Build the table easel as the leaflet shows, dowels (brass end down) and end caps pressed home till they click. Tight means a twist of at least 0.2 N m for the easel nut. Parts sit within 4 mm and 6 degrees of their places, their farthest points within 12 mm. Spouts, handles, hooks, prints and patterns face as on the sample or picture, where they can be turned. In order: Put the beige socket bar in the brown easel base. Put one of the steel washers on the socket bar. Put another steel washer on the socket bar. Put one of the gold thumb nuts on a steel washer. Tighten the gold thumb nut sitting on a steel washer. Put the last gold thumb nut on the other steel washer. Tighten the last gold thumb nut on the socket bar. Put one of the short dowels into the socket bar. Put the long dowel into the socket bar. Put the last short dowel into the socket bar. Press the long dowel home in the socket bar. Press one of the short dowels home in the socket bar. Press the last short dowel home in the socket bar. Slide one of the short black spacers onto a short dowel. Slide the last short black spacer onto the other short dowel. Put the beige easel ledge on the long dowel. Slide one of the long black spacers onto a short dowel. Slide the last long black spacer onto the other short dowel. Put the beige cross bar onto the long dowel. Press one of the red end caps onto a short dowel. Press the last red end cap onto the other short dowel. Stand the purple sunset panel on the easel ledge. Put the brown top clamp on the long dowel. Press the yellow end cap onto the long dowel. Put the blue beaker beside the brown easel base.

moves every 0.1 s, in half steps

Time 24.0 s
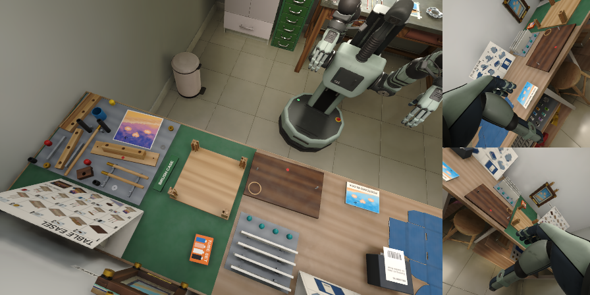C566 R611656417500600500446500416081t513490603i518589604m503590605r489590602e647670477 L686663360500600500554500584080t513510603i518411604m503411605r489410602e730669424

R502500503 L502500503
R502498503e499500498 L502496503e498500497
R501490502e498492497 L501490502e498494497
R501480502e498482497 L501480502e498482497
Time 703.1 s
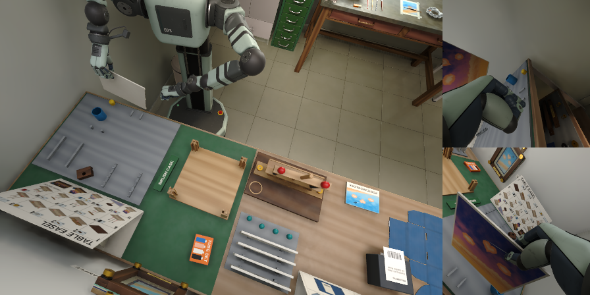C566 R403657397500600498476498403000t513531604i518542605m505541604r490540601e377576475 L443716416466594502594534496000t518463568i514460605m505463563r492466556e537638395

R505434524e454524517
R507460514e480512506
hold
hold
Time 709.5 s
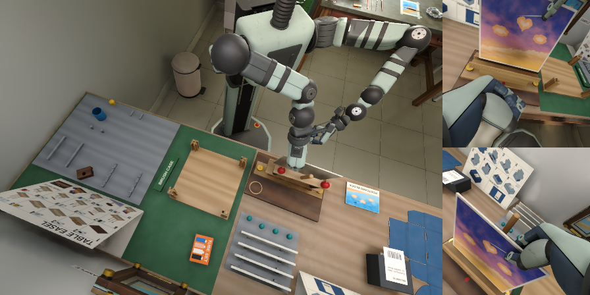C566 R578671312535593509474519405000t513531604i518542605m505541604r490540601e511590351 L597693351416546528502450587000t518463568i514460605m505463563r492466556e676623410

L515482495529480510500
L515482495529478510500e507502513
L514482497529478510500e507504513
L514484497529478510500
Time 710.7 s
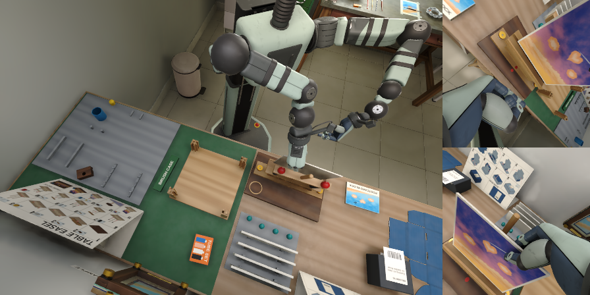C566 R578671312535593509474519405000t513531604i518542605m505541604r490540601e511590351 L607681347401513501489407536000t518463568i514460605m505463563r492466556e679623417

L514480497529480510500
L514482497529478510500
L514482497527478512500
L514480497527478512500
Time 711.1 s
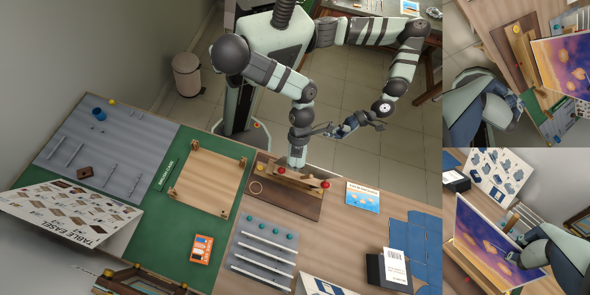C566 R578671312535593509474519405000t513531604i518542605m505541604r490540601e511590351 L611677345401506487492401514000t518463568i514460605m505463563r492466556e680623420

L513480498529478510500
Ri497477487r501497499 L513480498529480510500
L513480495529480510500
L513480495529478510500
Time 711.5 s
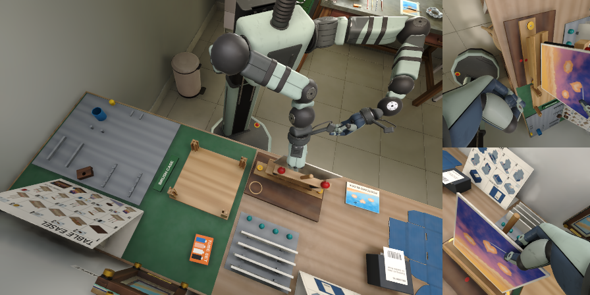C566 R578671312535593509474519405000t513531604i518542605m505541604r490540601e511590351 L614673344403502474499400495000t518463568i514460605m505463563r492466556e680623422

Rr500499500 L513480498529478510500
L513480498527478512500
L511480497527478512500
L511480497529480510500
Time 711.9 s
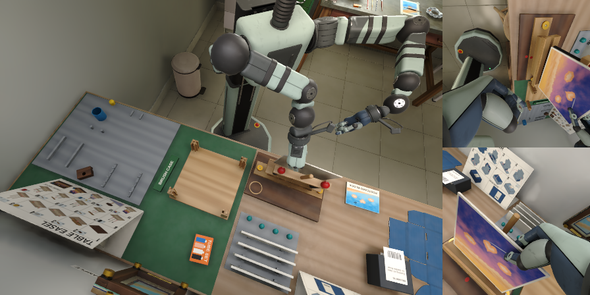C566 R578671312535593509474519405000t513531604i518542605m505541604r491540601e511590351 L618669342410502457511404473000t518463568i514460605m505463563r492466556e681623424

L513480495529480510500
Rr500498499 L513480495529480510500
L511482497526480511500
L507484498520484508500
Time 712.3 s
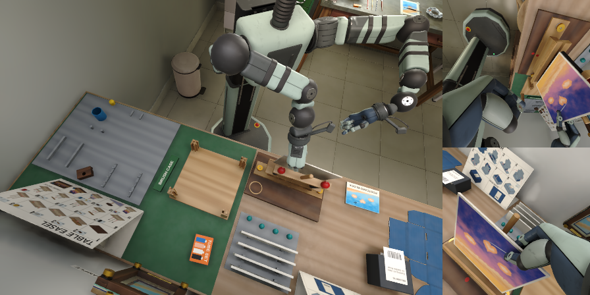C566 R578671312535593509474519405000t513531604i518542605m505541603r490540601e511590351 L621665340417505445523413457000t518463568i514460605m505463563r492466556e681624425

L503490500513490504500
hold
L499496501
L499498501500500500500
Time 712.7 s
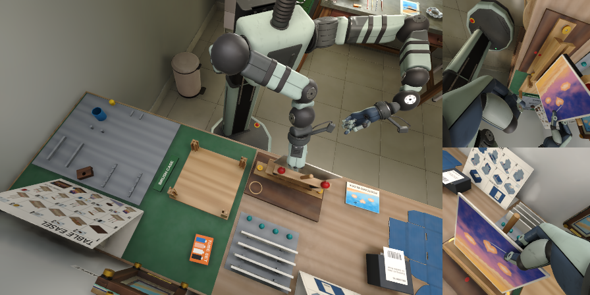C566 R578671312535593509474519405000t513531604i518542605m505541603r490540601e511590351 L622664340419507441527416453000t518463568i514460605m505463563r492466556e681623425

hold
hold
R496500502
R496504502
R496510502499498499500
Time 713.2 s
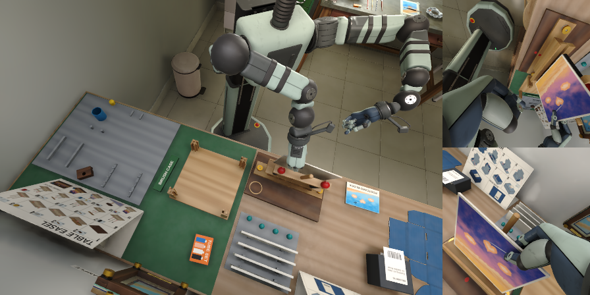C566 R578671312535593509474519405000t513531604i518542605m505541603r490540601e511590351 L622664340419507441527416453000t518463568i514460605m505463563r492466556e681624425

R496512499498498496500
R496512499498498496500
R496508502
hold
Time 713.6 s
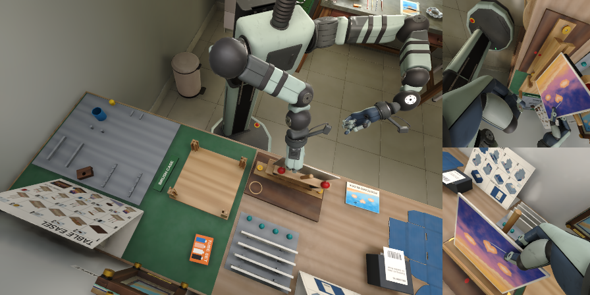C566 R577674311536593509476519405000t513531604i518542605m505541603r490540601e510592349 L622664340419507441527416453000t518463568i514460605m505463563r492466556e681624425

L497498503
hold
hold
R497498500
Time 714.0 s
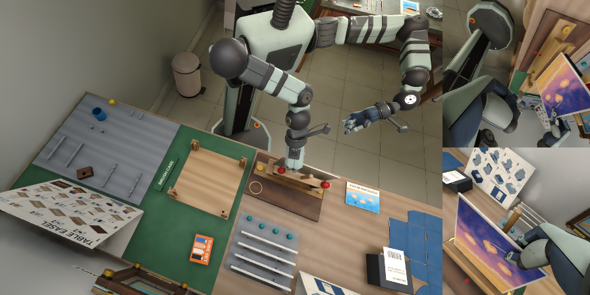C566 R577674311536593509476519405000t513531604i518542605m505541603r490540601e510592349 L622664340419507441527416453000t518463568i514460605m505463563r492466556e681624425

hold
R497500500
R497504503
R497506503
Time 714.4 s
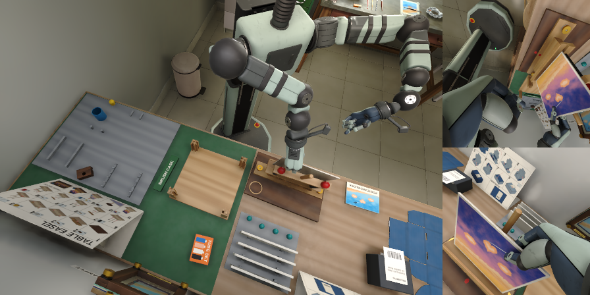C566 R577674311537593509476519405000t513531604i518542605m505541603r490540601e510592349 L622664340419507441527416453000t518463568i514460605m505463563r492466556e681624425

R499508501500498497500
R499508499
R496506496
R493504493
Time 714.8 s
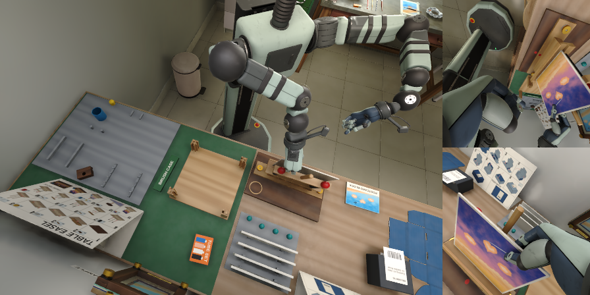C566 R577676310537592509477519405000t513531604i518542605m505541603r490540601e510593348 L622664340419507441527416453000t518463568i514460605m505463563r492466556e681624425

R494504492
R494504492
R494504495501500499500
R494504497
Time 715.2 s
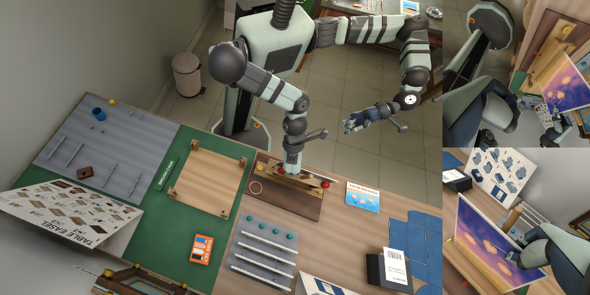C566 R577677309538592510477520405000t513531604i518542605m505541603r490540601e509594347 L622664340419507441527416453000t518463568i514460605m505463563r492466556e681624425

R496504499501500499500
hold
R497500500
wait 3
Rt502516494i499488494m499496498
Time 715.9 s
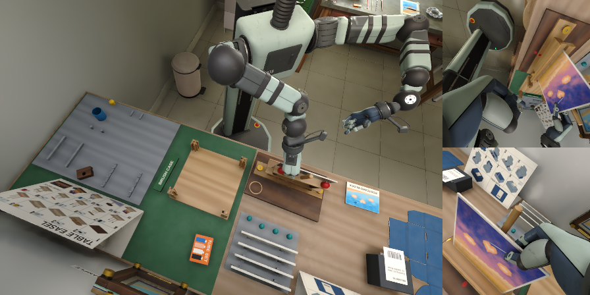C566 R576678308538592510477520405000t513531604i518542605m505541603r490540601e509595347 L622664340419507441527416453000t518463568i514460605m505463563r492466556e681624425

Rt500501500i500499500m500499500r500499500
Rt500499500i501501500m500501500r500501500
Ri502501500
Rt500500499i501501500m500501500r500502500
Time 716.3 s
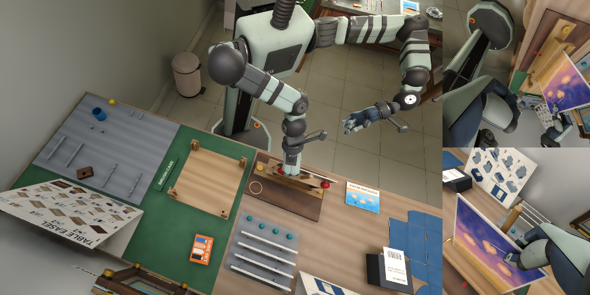C566 R576678308538592510477520405002t513528605i518543606m505542604r490540601e509595347 L622664340419507441527416453000t518463568i514460605m505463563r492466556e681624425

Ri500501500m501502500r500502500
Rt500496499i500505499m501506500r500506500
Rt500494500i500512499m500510501r500510500
Rt500495500i500510499m499509501r500511501
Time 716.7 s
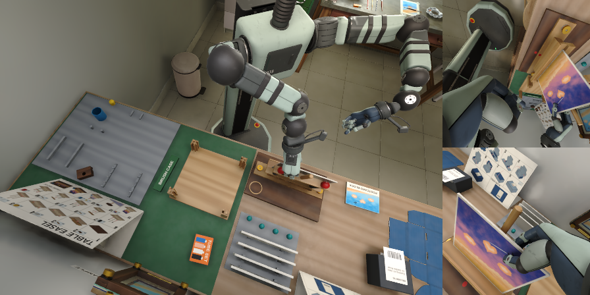C566 R576678308538592510477520405009t513526604i518547605m506547604r490546601e509595347 L622664340419507441527416453000t518463568i514460605m505463563r492466556e681624425

Rt500499500i500507500
R497496503i500501500m498503500r499504501
R494490500m499501500
R490480499i500499500
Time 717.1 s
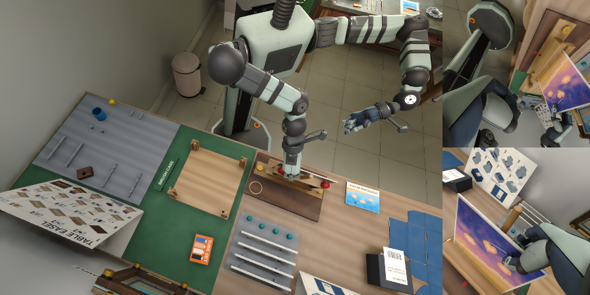C566 R576678308538592510477520405017t513524604i518554605m504553605r490553602e508595347 L622664340419507441527416453000t518463568i514460605m505463563r492466556e681624425

R484470499i500500501r500501500
R483462500
R482456502
R483454503
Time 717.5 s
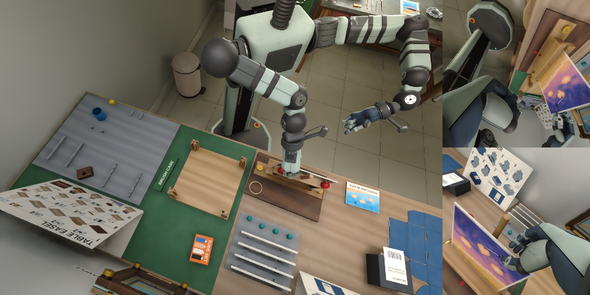C566 R573670308538592510477520405017t513524604i518554606m504553605r489554602e504591350 L622664340419507441527416453000t518463568i514460605m505463563r492466556e681624425

R483454509
R485456513
R486460515
R489466512
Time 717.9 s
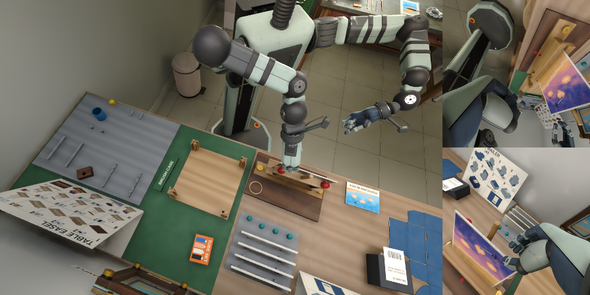C566 R571662309538592510477520405017t513524604i518554606m504553605r489554602e500588355 L622664340419507441527416453000t518463568i514460605m505463563r492466556e681624425

R492476509
R495486506
hold
hold
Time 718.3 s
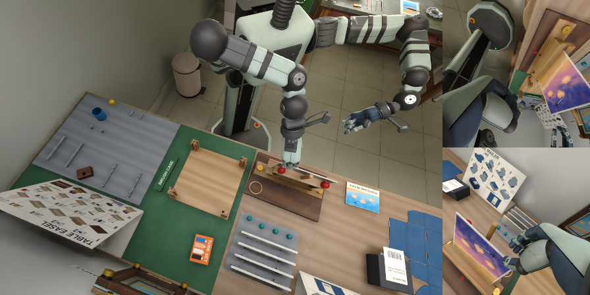C566 R569658311538592510477520405017t513524604i518554606m504553605r489554602e499586357 L622664340419507441527416453000t518463568i514460605m505463563r492466556e681624425

hold
B498498500
B493492500
B486483500
R490496505501500499500 B479474500
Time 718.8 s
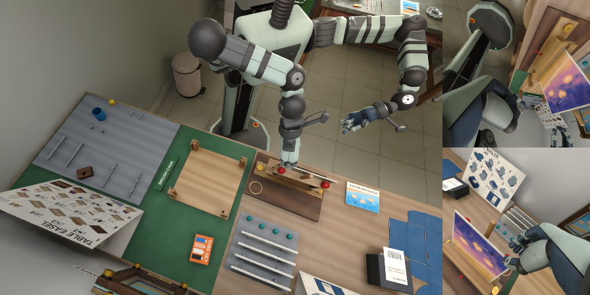C566 R567658312537592510477520405017t513524604i518554606m504553605r489554602e495586358 L619665341419507441527416453000t518463568i514460605m505463563r492466556e677623427

B472467500
B466460500
B461455500
B459451500
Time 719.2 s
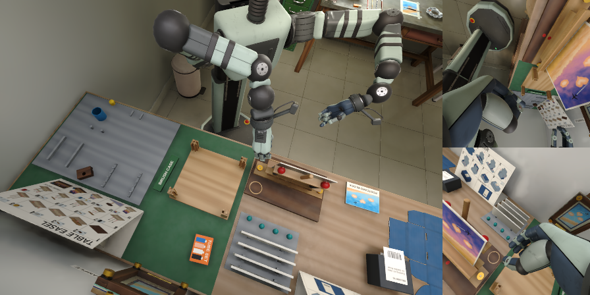C566 R545657319538592511477521405017t513524604i518554606m504553605r489554602e474586365 L598664349419507441527416453000t518463568i514460605m505463563r492466556e657623434

B456449500
B456448500
B456449499
B459452499
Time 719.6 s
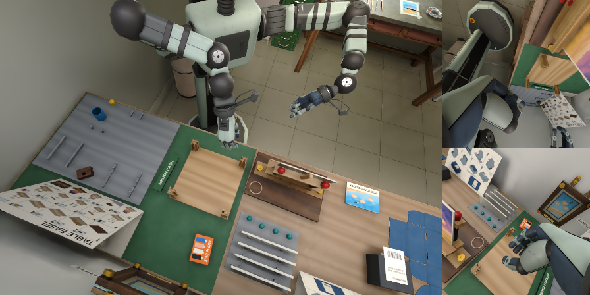C566 R518657329538592511477521405017t513524604i518554606m504553605r489554602e448586375 L571664358419507441527416453000t518463568i514460605m505463563r492466556e630624443

B463456500
B467460500
B472467500
B479475500
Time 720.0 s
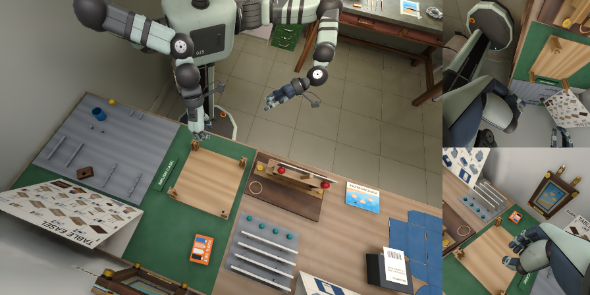C566 R497657336538592511477521405017t513524604i518554606m504553605r489554602e427587382 L549664365419507441527416453000t518463568i514460605m505463563r492466556e609624450

B486483500
B493492500
hold
hold
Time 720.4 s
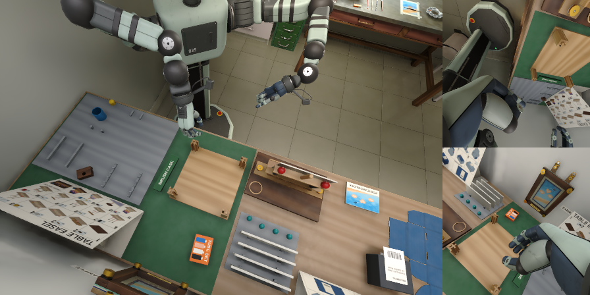C566 R491658338538592511477521405017t513524604i518554606m504553605r489554602e421587384 L543664367419507441527416453000t518463568i514460605m505463563r492466556e604624452

hold
hold
hold
hold
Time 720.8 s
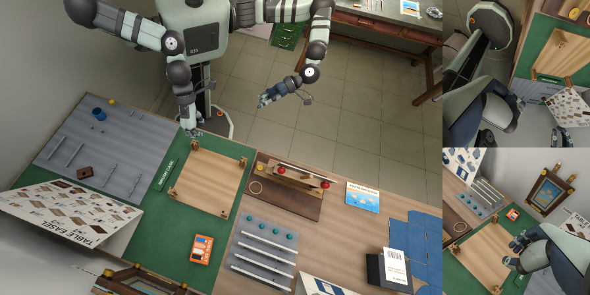C566 R492657338538592511477521405017t513524604i518554606m504553605r489554602e421586384 L544664368419507441527416453000t518463568i514460605m505463563r492466556e604624453

hold
hold
hold
hold
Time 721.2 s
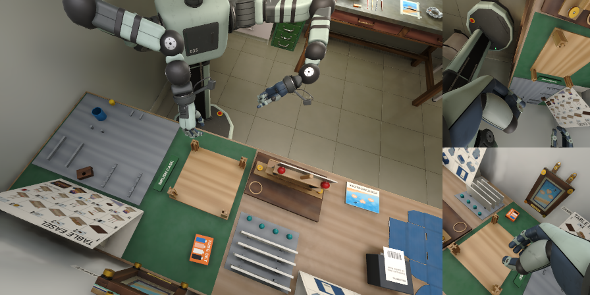C566 R492658338538592511477521405017t513524604i518554606m504553605r489554602e421587384 L544664367419507441527416453000t518463568i514460605m505463563r492466556e604624453

Ri500501500
Rt499494502i500508502m500504502r500498499
Rt499482502i501520502m500515503r501486490
Rt500472500i502528500m501527502r502479474
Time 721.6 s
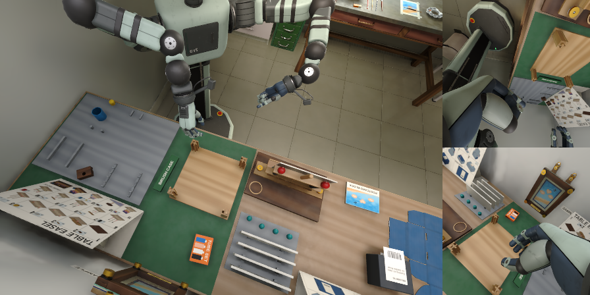C566 R492657338538592511477521405029t512519606i518562607m504558607r490550600e421586384 L544664368419507441527416453000t518463568i514460605m505463563r492466556e604624453

Rt500471498i502527497m501531499r502483462
Rm501523497r501491467
Rr501499480
hold
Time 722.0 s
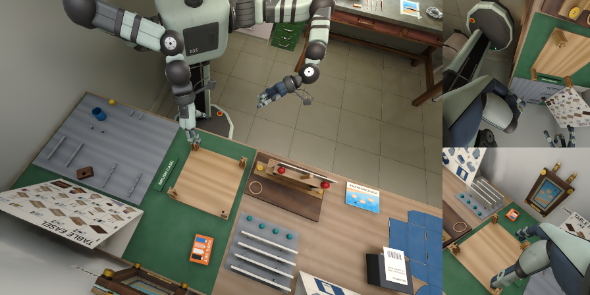C566 R492657338538592511477521405081t512492604i520588605m505587606r492533562e421586384 L544664368419507441527416453000t518463568i514460605m505463563r492466556e604624453

Rr500501496
R493502502t500506501i500497501m500496500r500501497
R480508501499498501500t500510501i500494501m500493500
R460516498497494503500t500512501i500490501m500490501
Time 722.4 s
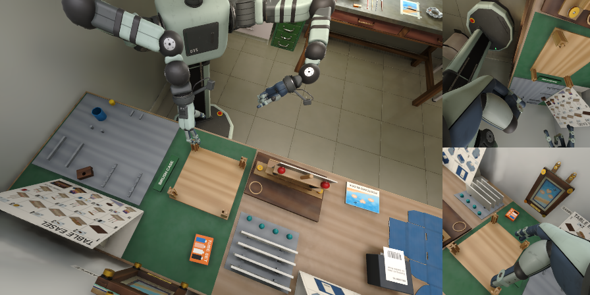C566 R490658338538592511477521405078t512495604i520586605m505586605r492534556e420587384 L544664368419507441527416453000t518463568i514460605m505463563r492466556e604624453

R435526494496492504500t500505500i500489500m500489500
R415536494496490504500t500504500i500491499m500494500
R405542493497488506500t500504500i500497500m500495500
R402546493496488507500t500503500m500499500
